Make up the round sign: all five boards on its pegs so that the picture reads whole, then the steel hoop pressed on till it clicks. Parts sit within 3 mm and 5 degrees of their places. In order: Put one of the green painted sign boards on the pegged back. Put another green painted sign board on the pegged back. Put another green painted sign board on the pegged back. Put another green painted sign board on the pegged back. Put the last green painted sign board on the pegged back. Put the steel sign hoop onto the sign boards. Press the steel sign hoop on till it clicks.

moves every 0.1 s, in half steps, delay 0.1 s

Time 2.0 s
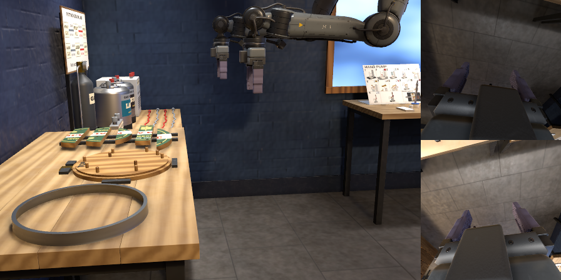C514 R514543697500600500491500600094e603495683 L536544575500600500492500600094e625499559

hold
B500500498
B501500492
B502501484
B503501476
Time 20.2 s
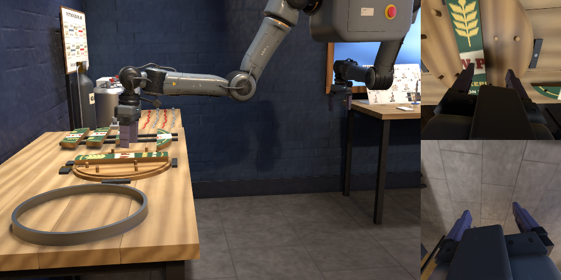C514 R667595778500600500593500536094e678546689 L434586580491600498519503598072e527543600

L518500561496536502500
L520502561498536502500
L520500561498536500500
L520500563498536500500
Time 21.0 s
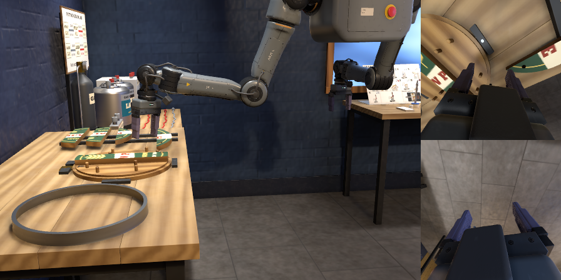C514 R667595778500600500593500536094e678546688 L443586608489599500569508572072e539548610

L520500561496536494500
L522502561498536494500
L522502561498536494500
L522500561498536494500
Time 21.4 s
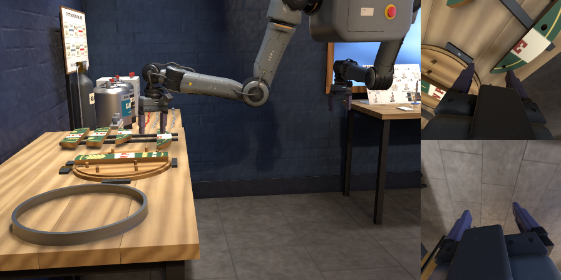C514 R667595778500600500593500536094e678546688 L448586621492600500587507550072e541549614

L520500561500536494500
L522502559500536492500
L520502555498534492500
L517500547498528494500
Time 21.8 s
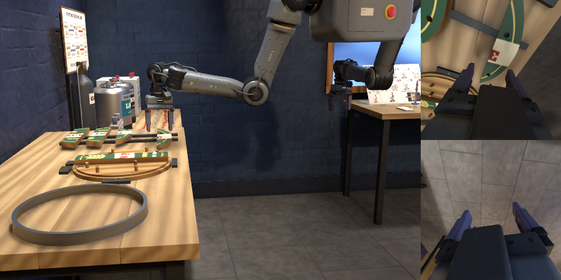C514 R667595778500600500593500536094e678546688 L453586635497600500597502523072e542549620

L509500526500516496500
L504500508
hold
hold
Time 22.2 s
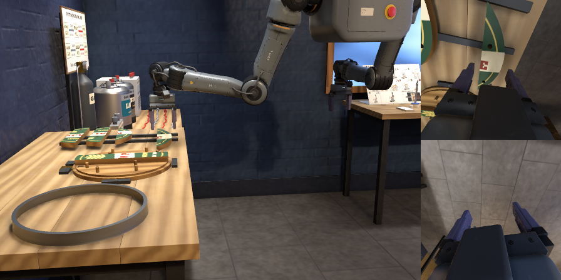C514 R667595778500600500593500536094e678546689 L456586641501600500600499510072e541548622

L502520504508502502500
L504540508514502502500
L506546506510500500500
L502536504506500500500
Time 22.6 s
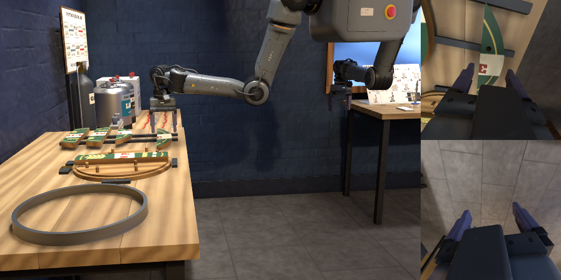C514 R667595778500600500593500536094e678546688 L456591642500600505600500509072e544549623

L498520502
hold
hold
hold
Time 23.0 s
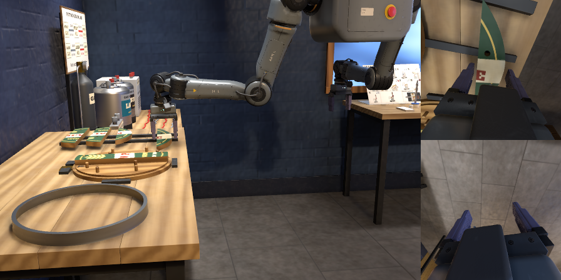C514 R667595778500600500593500536094e678546688 L456596643500600508600500509072e544549623

L502500500500500502460
L502500500500500502460
L500500500500500500460
hold
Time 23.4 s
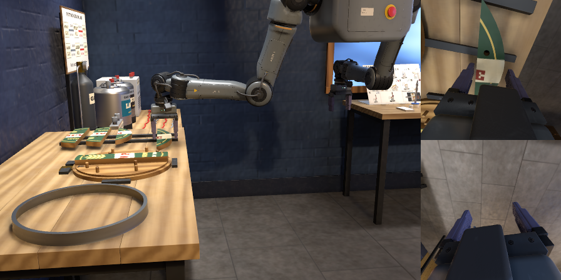C514 R667595778500600500593500536094e678546688 L457596643499600508600500509072e545549623

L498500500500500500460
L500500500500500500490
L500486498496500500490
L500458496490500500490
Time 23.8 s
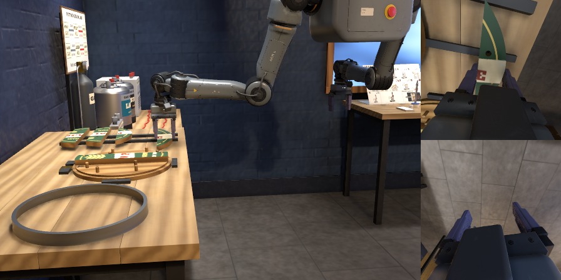C514 R667595778500600500593500536094e678546688 L456595643499600507600500509056e545549623

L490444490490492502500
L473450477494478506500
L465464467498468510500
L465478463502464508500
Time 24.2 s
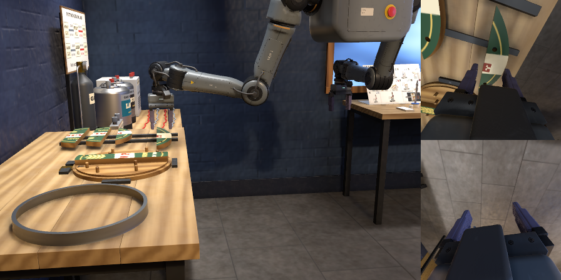C514 R667595778500600500593500536094e678546688 L453585639496600501598504520057e542549621

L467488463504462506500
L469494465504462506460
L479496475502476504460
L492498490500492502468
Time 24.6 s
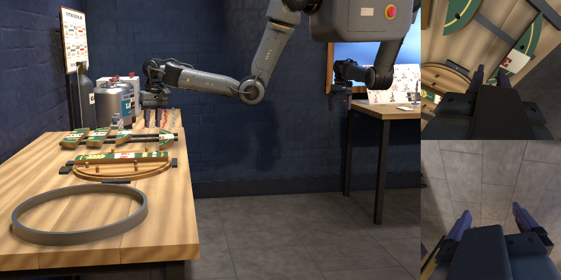C514 R667595778500600500593500536094e678546688 L446582631490600502588508546025e538548618

hold
hold
L508504506500506498540
L516506512498514496540
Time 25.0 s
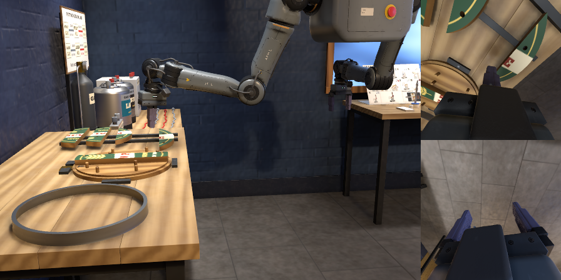C514 R667595778500600500593500536094e678546688 L445582631490599501588508547000e538548617

L525510521496522494540
L531512527496526492540
L531514527498528490540
L529512525498526492540
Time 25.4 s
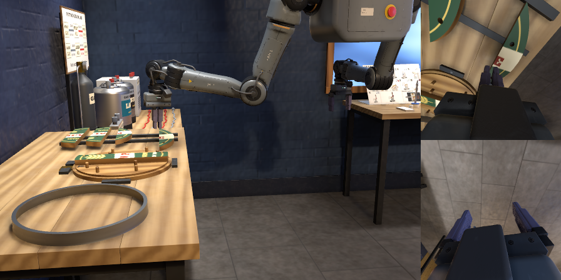C514 R667595778500600500593500536094e678546689 L451584636495600500595504531015e540548619

L523510519498520494540
L516506512500512496535
L506502506500506498500
L502500502500502498500
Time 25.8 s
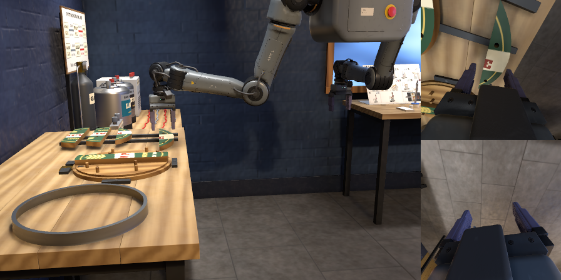C514 R667595778500600500593500536094e678546688 L456586639499600500598500518071e542549621

L500500500
hold
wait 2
L500500498
hold
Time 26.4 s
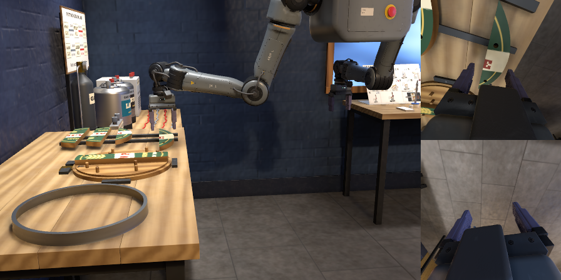C514 R667595778500600500593500536094e678546688 L456586639500600500598500518071e542549621

hold
hold
L506512504504504500500
L510524506508508502500
L512532508510508502500
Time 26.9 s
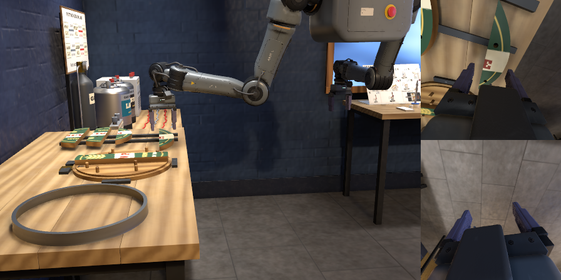C514 R667595778500600500593500536094e678546688 L456587639500600501599500517071e543549622

L510536508508508502500
L506534506
L502526502502502500500
L500514500
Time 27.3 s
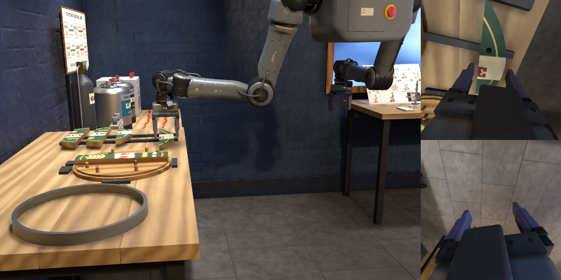C514 R667595778500600500593500536094e678546688 L458595641499600507599500511071e547550622

hold
hold
L500500500500500500460
L500500500500500500460
L500500500500500500460
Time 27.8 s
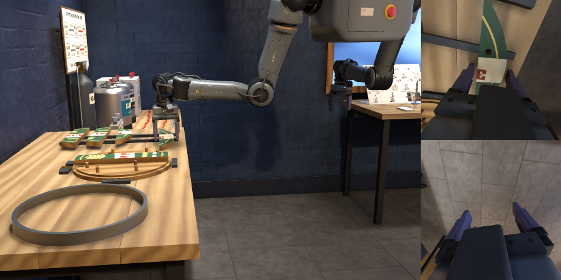C514 R667595778500600500593500536094e678546688 L458597641499600507599500511071e547550622

hold
L500500500500500500460
L500500500500500500490
L500494500498500500490
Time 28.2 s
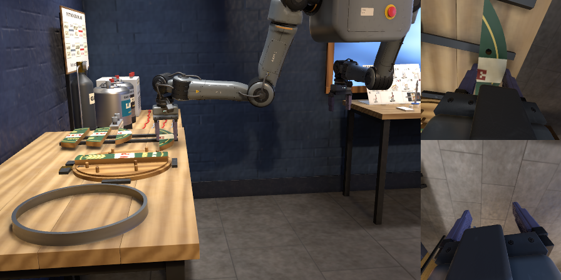C514 R667595778500600500593500536094e678546688 L458597641499600507599500511056e547550622

L500472498494500500490
L494448496490496500500
L476442485492486504500
L461450475496474508500
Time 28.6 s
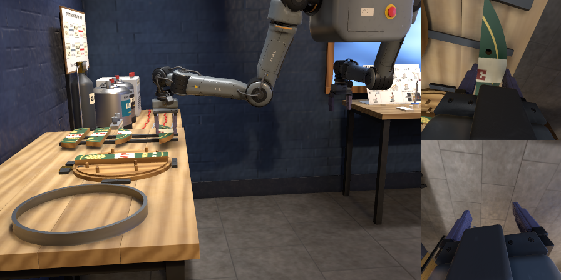C514 R667595778500600500593500536094e678546688 L457589640499600502599501514056e545550622

L455468469500466508500
L455482467502464508500
L457488465504464506500
L461492465504464506500
